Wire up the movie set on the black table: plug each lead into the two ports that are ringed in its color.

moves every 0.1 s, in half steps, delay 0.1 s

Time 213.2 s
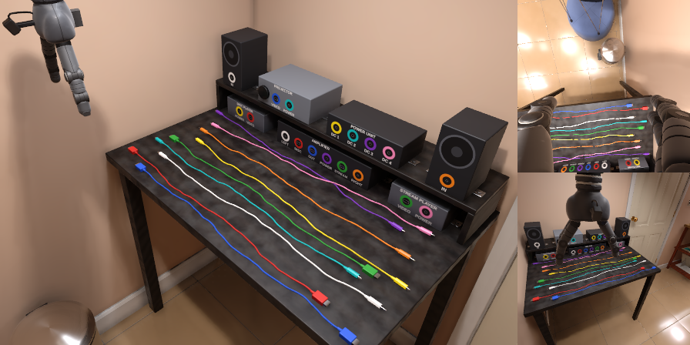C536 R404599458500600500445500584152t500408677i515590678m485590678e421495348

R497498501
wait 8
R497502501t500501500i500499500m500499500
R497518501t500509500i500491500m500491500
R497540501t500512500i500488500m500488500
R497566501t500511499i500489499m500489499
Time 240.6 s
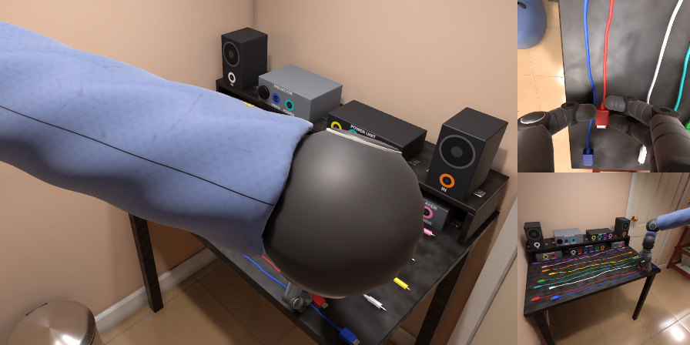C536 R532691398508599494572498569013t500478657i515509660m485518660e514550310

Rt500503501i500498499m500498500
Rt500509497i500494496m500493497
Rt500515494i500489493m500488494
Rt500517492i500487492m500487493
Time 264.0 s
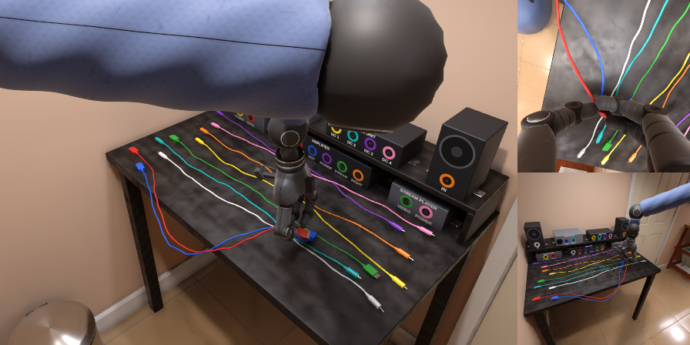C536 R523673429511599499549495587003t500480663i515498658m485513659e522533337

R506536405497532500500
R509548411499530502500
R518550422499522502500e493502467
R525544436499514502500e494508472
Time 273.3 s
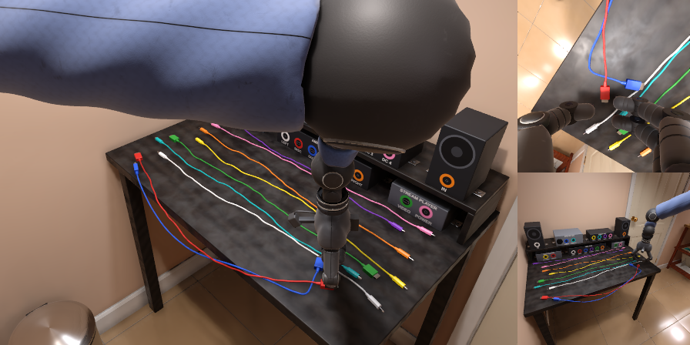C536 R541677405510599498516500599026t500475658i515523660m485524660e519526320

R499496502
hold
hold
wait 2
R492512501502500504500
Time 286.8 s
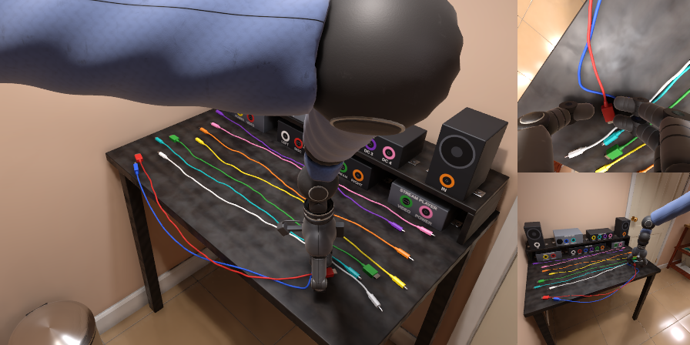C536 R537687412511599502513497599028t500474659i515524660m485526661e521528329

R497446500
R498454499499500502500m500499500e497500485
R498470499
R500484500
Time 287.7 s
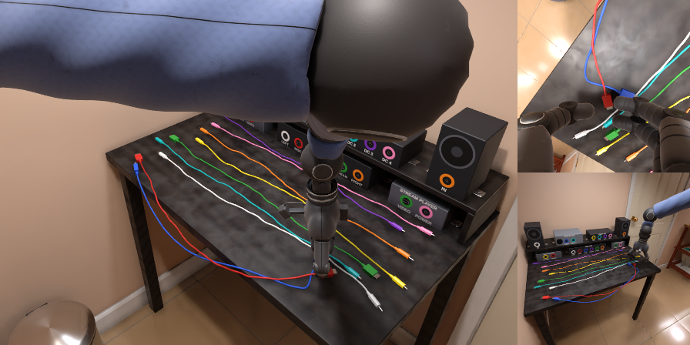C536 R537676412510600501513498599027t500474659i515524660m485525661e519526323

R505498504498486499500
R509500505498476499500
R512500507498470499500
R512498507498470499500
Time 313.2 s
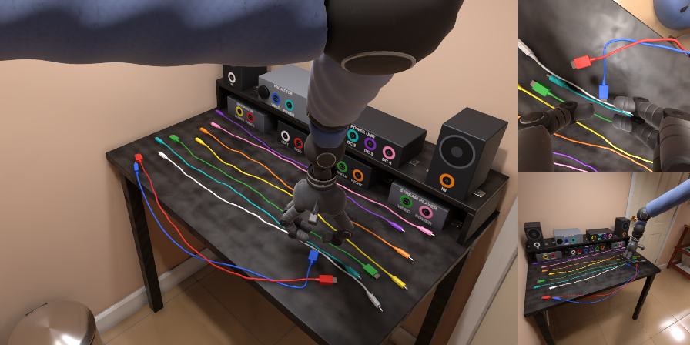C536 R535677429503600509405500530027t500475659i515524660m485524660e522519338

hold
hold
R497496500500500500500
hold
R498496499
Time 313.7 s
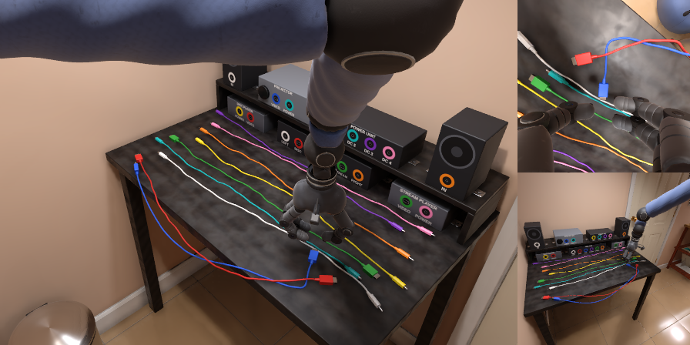C536 R535677430503599510404500528027t500475659i515524660m485524660e522519338

hold
hold
hold
R496512489
R495528478500502503500
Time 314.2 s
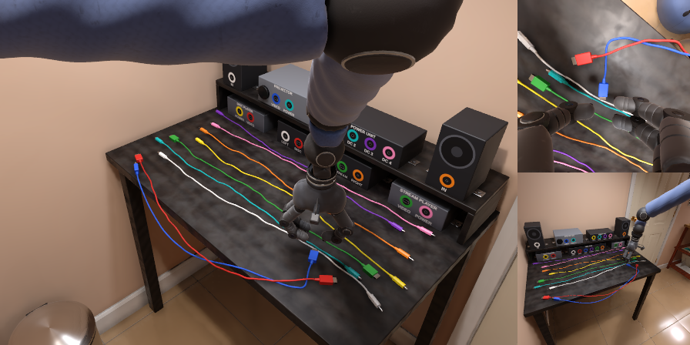C536 R534679429503600510404500528027t500475659i515524660m485524660e522519339

R494540472502502504500
R495546473
R495540481502500501500
R496526492
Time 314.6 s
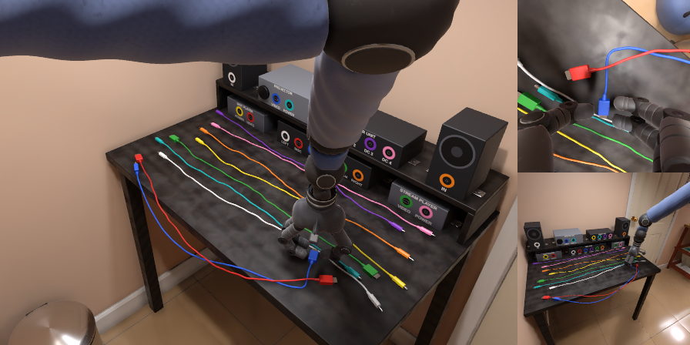C536 R534688424501599510404498529027t500475659i515524660m485524660e523520342

R498510496
hold
R498496499
hold
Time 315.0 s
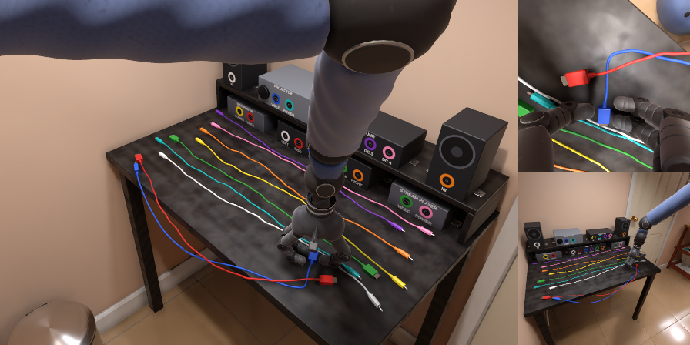C536 R534690424501599511404498529027t500475659i515524660m485524660e523521342

hold
R497500500
R497504500
R500506500e502512514
R500504500e501512511
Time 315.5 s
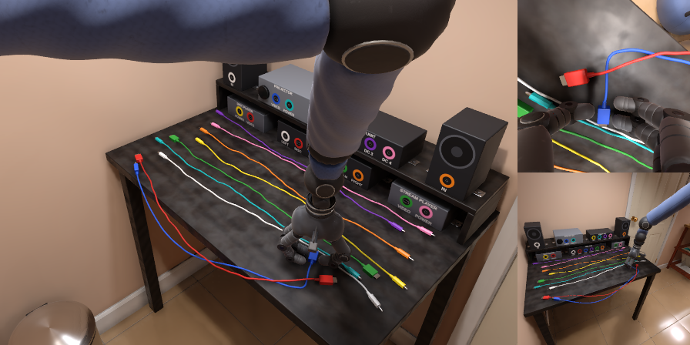C536 R534691424501599511404498529027t500475659i515524660m485524660e523521343

R498496499i500500501e501504508
hold
hold
hold
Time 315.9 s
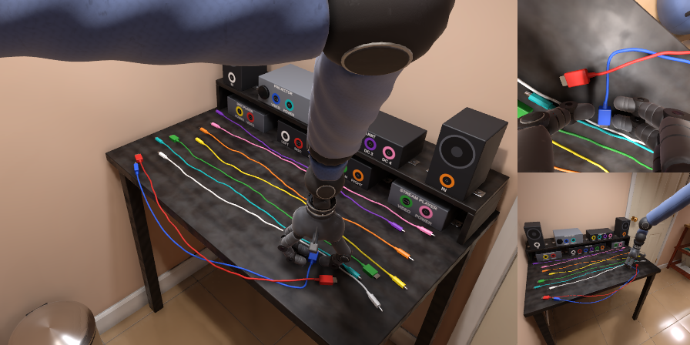C536 R534691424501599510404497529027t500475659i515524660m485524660e523521343

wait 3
R497500500
R496502499
hold
R498500499
hold
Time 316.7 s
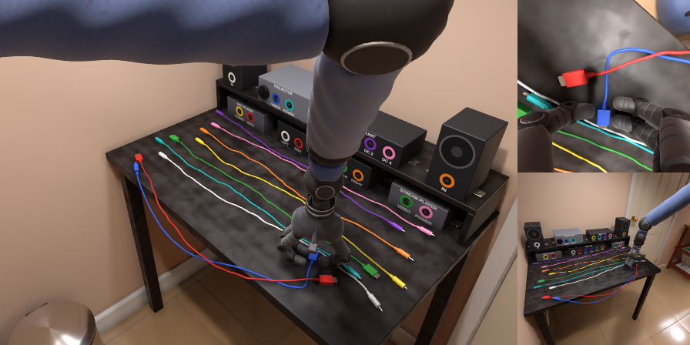C536 R534691424500599510404497529026t500475659i515523659m485524660e523521343

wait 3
Ri500501502
hold
Ri500502502
hold
Rt500504500i500497502m500496500
Rt500505500i500496501m500495500
Rm500495500
Rt500503500i500495500m500495500
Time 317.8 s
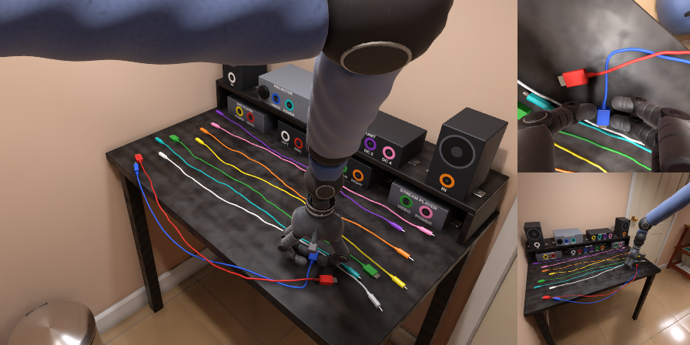C536 R533691424500599510404497529018t500479659i515520660m485520660e523522344

Rt500499500m500498500
Rt500498500i500496501m500501500
Ri500496501m500501500
Ri500496501
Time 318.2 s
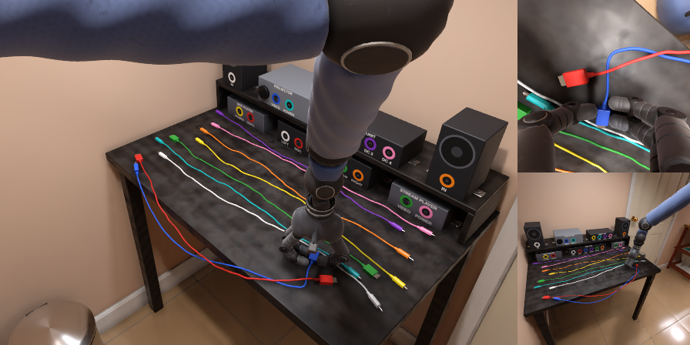C536 R534692424500599510404497529017t500478658i515516659m485519660e523522344

Ri500496501
Ri500496501
Ri500496501
Ri500496501
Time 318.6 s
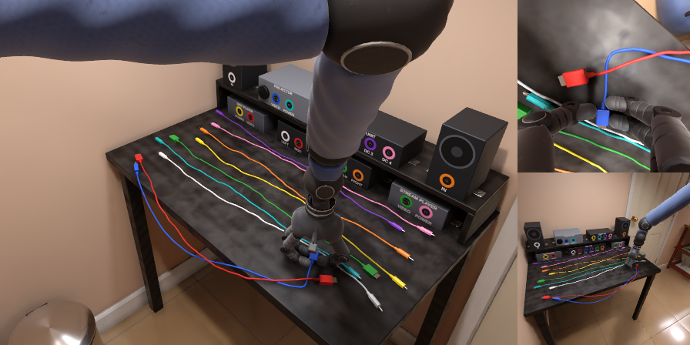C536 R533692424501599510404497529015t500478658i515511659m485520660e523522344

Ri500496501
Ri500496501
Rt500505498i500498499m500497498
Rt500511495i500494496m500492496
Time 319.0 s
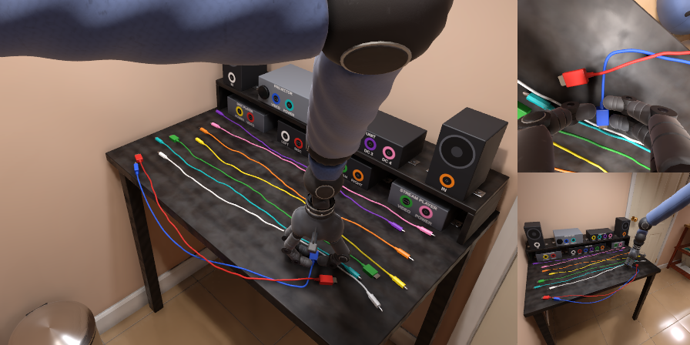C536 R533691424501599510404497529013t500478659i515508660m485519660e523522344

Rt500517492i500490494m500487494
Rt500517491i500488493m500486493
R498498499
R498492499i500487493m500486494
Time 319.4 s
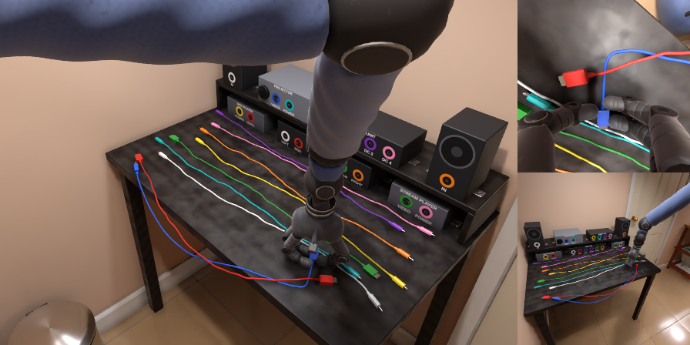C536 R534692424501599510404497529010t500480658i515508659m485518659e523522344

R498484499t500517491
R497474498
R497468498t500516491i500488493m500487494
R498470499t500512493i500490495m500489495
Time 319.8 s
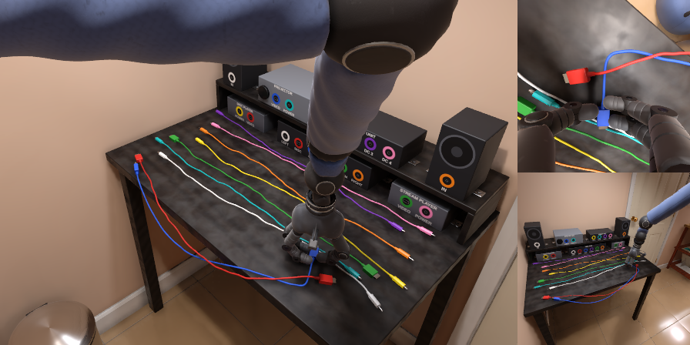C536 R534687424501599511404498529010t500481658i515508660m485518660e522520340

R498476499
R498486499
hold
hold
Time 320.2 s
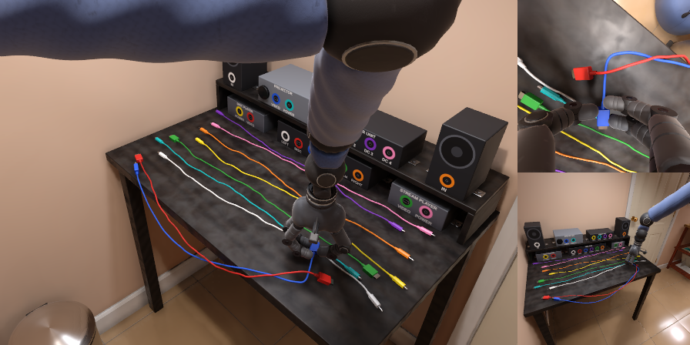C536 R534684424501599511404498529010t500481658i515509660m485518660e522519339

hold
hold
R498496516502502501500
R497494539502506501500
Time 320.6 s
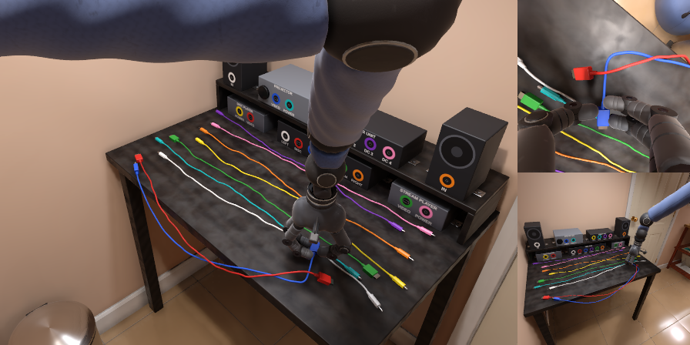C536 R534684425500599511405497530010t500481658i515509660m485518660e522519339

R496494563500512500500
R494496582499514502500e508532565
R497494594499516502500e507536569
R497492600500516500500
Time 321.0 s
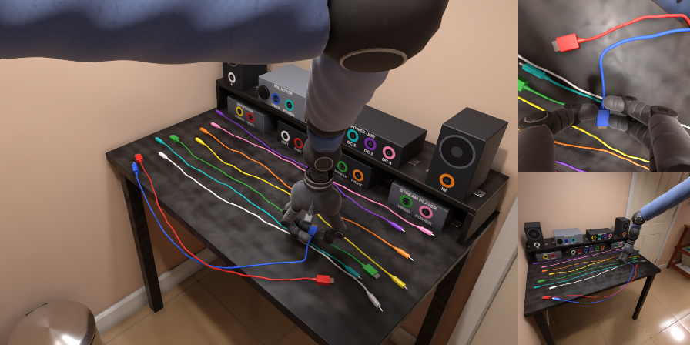C536 R533684442500599511408496539010t500481658i515508660m485518660e524524351

R496492602500516500500
R495494600502518501500
R495494600502518501500
R494494597502516501500
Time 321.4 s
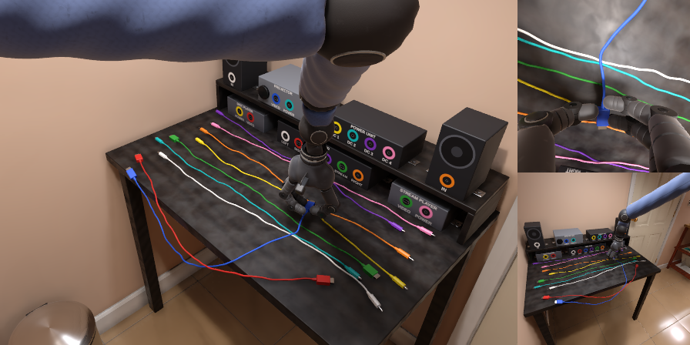C536 R533683465500599511414495551010t500481658i515508660m485518660e523530368

R496494599502516501500
R496496599500518500500
R495496600500518500500
R496496599502516501500t500513493i500489494m500489495
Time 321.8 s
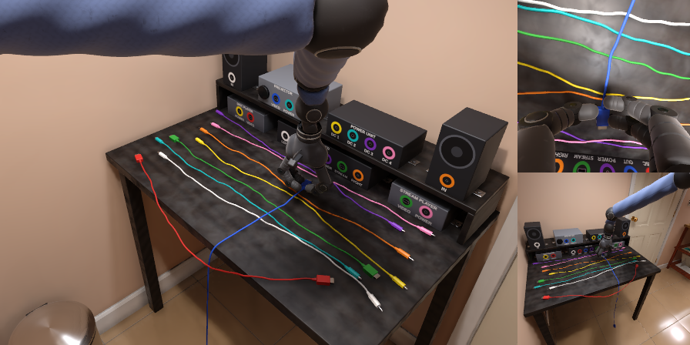C536 R532683484500599511421494561010t500481658i515508660m485518660e522534382

R496496599503516500500e474520597
R495498593503516500500
R496494586503516500500t500514492i500488493m500488494
R497498569500512500500t500516491i500487493m500487494
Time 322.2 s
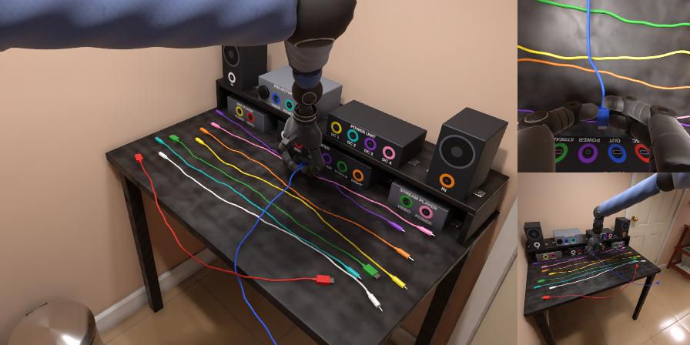C536 R532683508500599512430492571010t500481659i515508660m485517660e515539405

R497496549500508500500
R498496529501506498500t500513493i500490494m500489495
R499494514
R497494508i500489494
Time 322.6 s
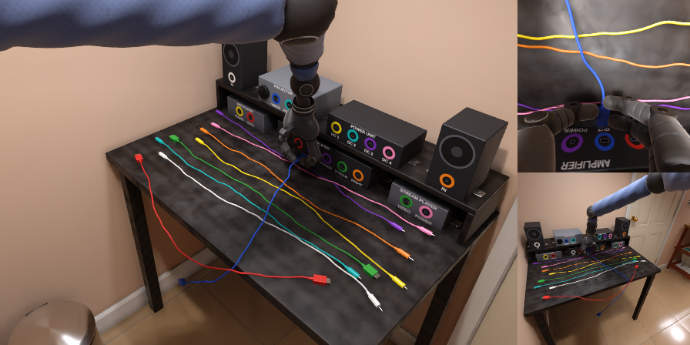C536 R531683516501599512433492574010t500481659i515508660m485517660e512541412

hold
R498496499
hold
hold
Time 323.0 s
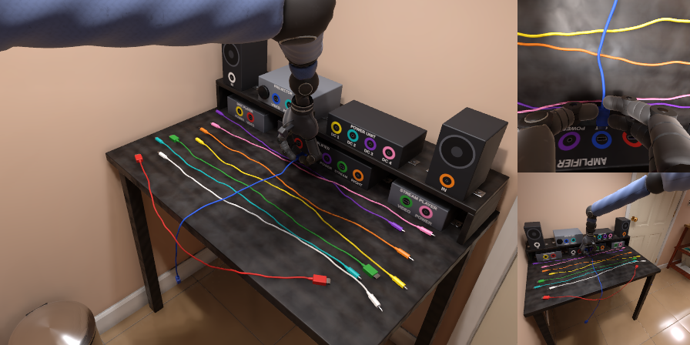C536 R531683517501599512433492574010t500481659i515508660m485517660e512541413

hold
hold
hold
R498494496
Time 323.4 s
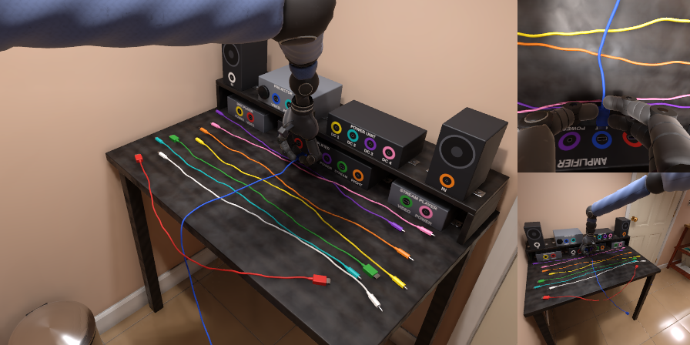C536 R531683517501599512433492574010t500481659i515508660m485517660e512541413

hold
hold
hold
hold
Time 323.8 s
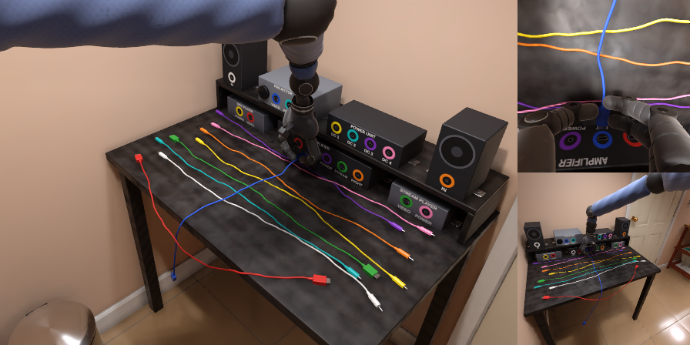C536 R531683517501599512433492574010t500481659i515508660m485517660e512541412

R500496497
hold
hold
hold
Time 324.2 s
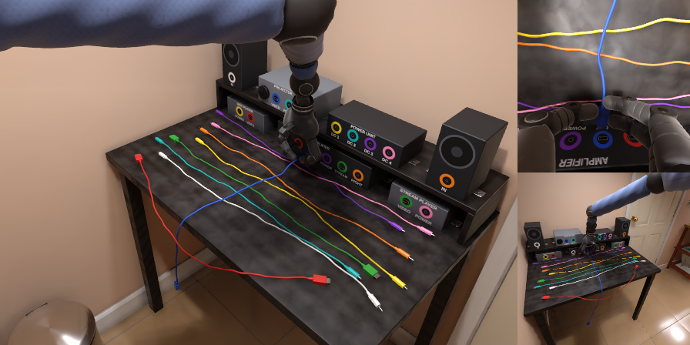C536 R532683517501599512433492574010t500481659i515508660m485517660e512541412

hold
hold
hold
hold
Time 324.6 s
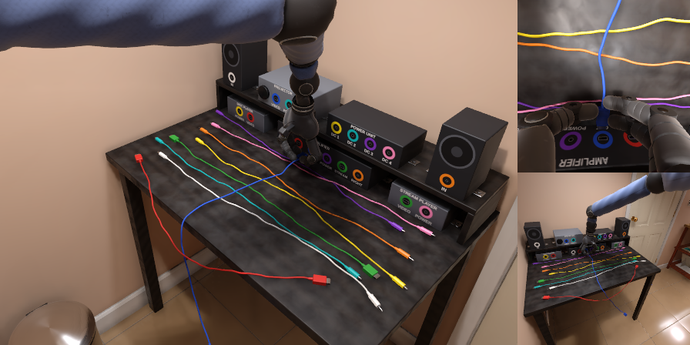C536 R532683517501599512433492574010t500481659i515508660m485517660e512541412

hold
R502496504500500503500
R508496509
R513496513499498502500
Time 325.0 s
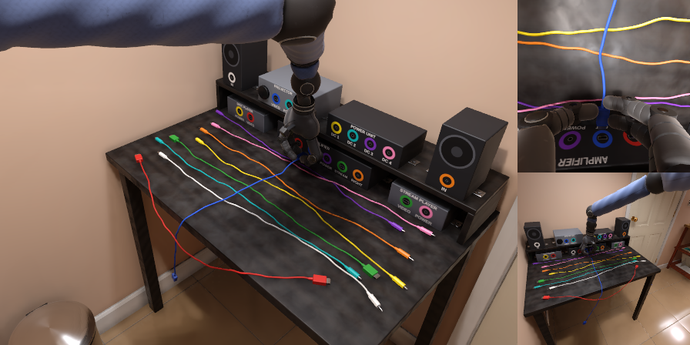C536 R533683518500599512433491574010t500481659i515508660m485517660e511542414

R513496513
R510494513500498500500
R510494510500498500500
R506498505
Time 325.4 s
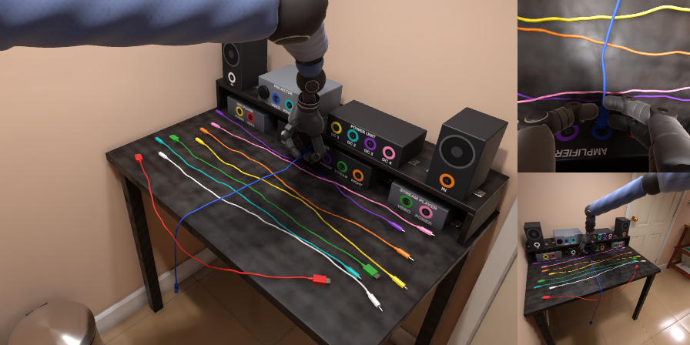C536 R536683521499599511432491573010t500481659i515508660m485517660e509543418

R503502502500500500500
R502502501
R500500500
R500498500
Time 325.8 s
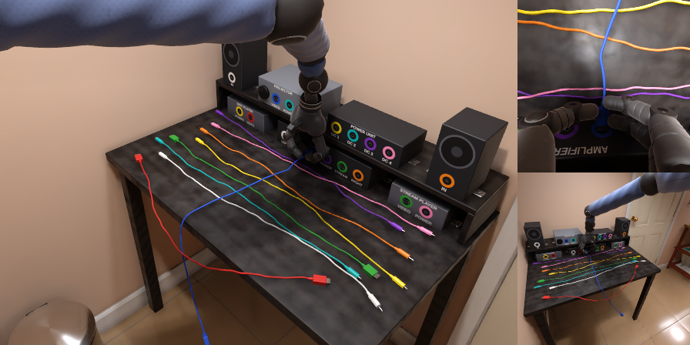C536 R536684522499599511432491573009t500481659i515508660m485517660e509544419

R500498500t500514493m500489495
R500500500t500516491i500487492m500487494
R502498501t500517490i500486491m500486493
R503496502t500518490i500485491
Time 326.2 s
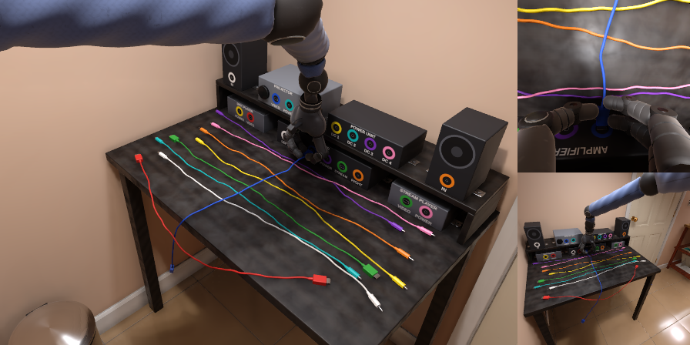C536 R537684522499599511432491573009t500481659i515508661m485517660e508544420

R503494502
hold
hold
hold
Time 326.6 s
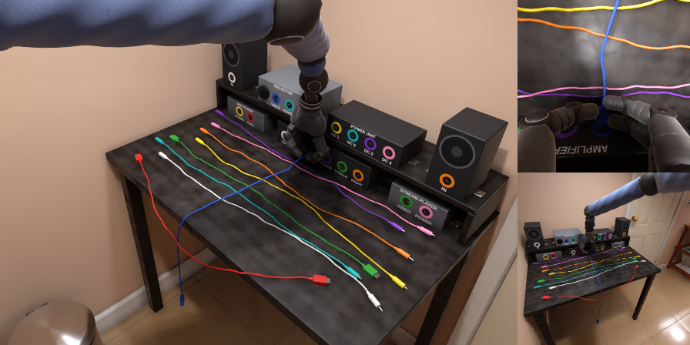C536 R537684522499599511432491573009t500481659i515508661m485517660e508544420

hold
Rt500521487i500483489m500483492
R505496504t500524483i500479486m500480489
R508494506t500525483m500479489
